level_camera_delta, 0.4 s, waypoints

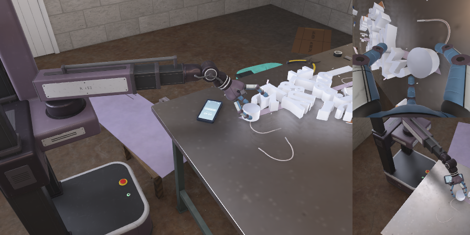R 285 734 1012, 75 66 -4, -65 76 4, 111, tips 0 -64 147, 55 32 147, -55 32 147. Camera 806, -3 61 79, 100 5 0

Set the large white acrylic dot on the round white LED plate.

R420471504499500484501t500500500i500500500m500500500
